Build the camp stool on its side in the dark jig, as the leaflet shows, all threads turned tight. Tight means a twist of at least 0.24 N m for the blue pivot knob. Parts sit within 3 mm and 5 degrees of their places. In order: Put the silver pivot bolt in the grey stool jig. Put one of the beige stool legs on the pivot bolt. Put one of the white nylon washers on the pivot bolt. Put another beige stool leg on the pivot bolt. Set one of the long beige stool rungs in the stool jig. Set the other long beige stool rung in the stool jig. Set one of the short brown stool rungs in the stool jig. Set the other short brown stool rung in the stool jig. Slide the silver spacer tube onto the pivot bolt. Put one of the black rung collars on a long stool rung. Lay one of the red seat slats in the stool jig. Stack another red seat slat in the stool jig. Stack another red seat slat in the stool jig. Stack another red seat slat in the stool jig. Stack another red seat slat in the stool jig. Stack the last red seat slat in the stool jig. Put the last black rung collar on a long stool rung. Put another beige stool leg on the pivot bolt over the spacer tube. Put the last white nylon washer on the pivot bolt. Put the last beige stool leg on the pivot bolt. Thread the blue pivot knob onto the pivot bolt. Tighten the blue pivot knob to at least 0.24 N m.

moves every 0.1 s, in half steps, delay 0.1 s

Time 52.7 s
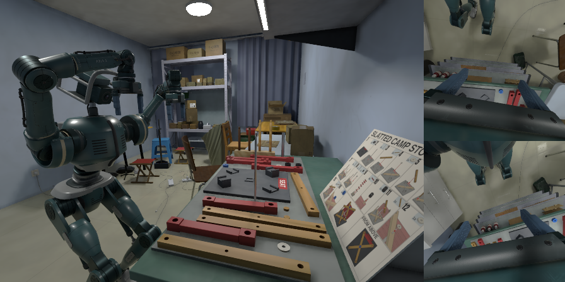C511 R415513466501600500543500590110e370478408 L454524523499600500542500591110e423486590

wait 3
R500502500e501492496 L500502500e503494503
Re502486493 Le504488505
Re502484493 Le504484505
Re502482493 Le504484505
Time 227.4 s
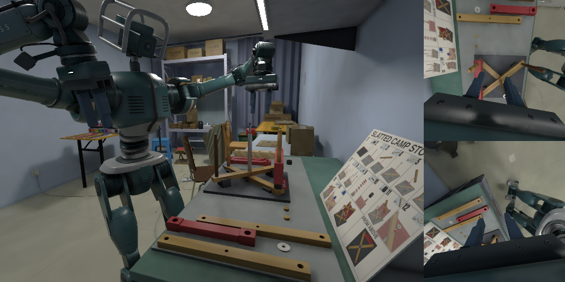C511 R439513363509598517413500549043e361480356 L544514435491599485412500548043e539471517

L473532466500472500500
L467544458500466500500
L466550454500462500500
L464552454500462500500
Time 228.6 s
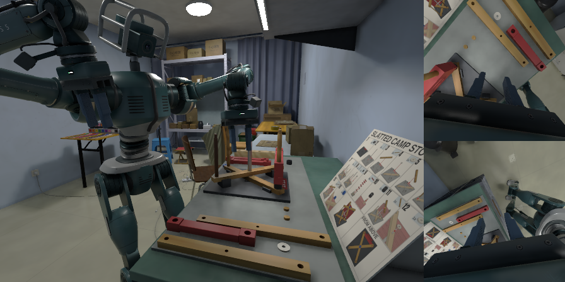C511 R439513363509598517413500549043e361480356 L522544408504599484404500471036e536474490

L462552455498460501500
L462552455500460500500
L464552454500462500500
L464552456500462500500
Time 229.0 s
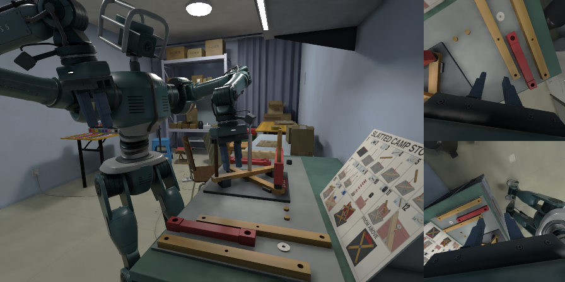C511 R439513363509598517413500549043e361480356 L514555398509599486416500445036e531477476

L464552456498460501500
L464552454498460501500
L464552456500462500500
L464552456500462500500
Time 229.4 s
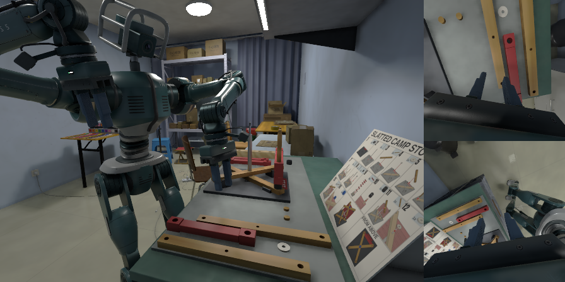C511 R439513363509598517413500549043e361480356 L506567389512599489435500424036e524484463

L464550456500462500500
L465548458498464501500
L469544465498470499500
L477538471499476498500
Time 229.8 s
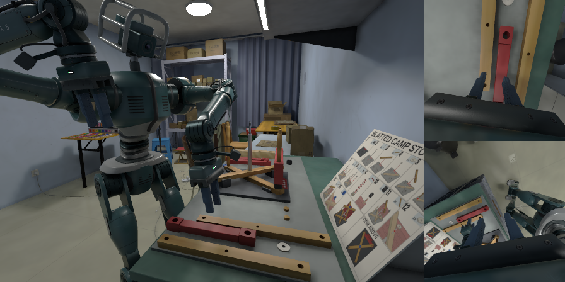C511 R439513363509598517413500549043e361480356 L499577380515599493458500409036e513493451

L484530480500484500500
L490518488500490500500
L496508495
hold
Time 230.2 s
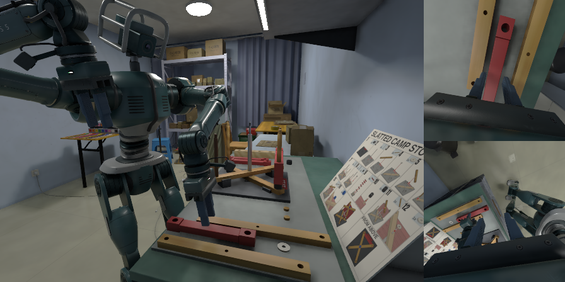C511 R439513363509598517413500549043e361480356 L495583376516599495468500405036e505499446

L500500500
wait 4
L500506500
L502512499
L502518499
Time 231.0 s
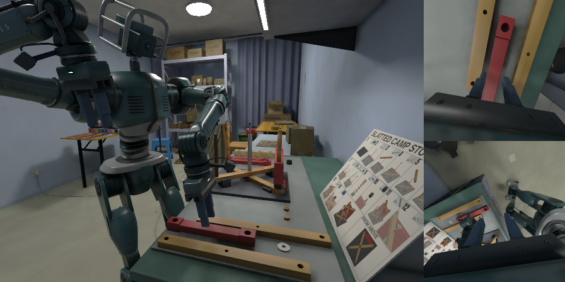C511 R439513363509598517413500549043e361480356 L496583376516599495468500405036e505499446

L500522500499500502500
L500522500
L502516501500500500500
L500508500
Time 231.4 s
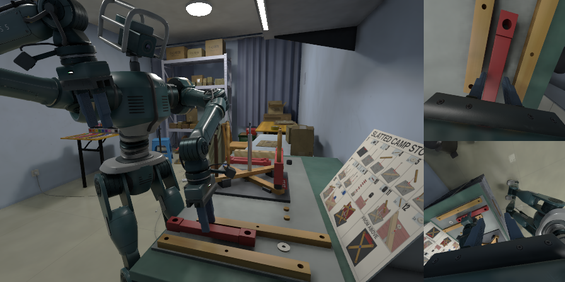C511 R439513363509598517413500549043e361480356 L496587376515599494468499405036e505502446

hold
hold
hold
L500506500
L500512500
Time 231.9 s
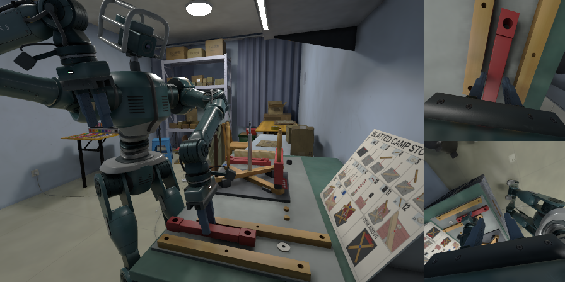C511 R439513363509598517413500549043e361480356 L496588376515599495468500405036e504503446

L500516500
L500514500
L500510500
hold
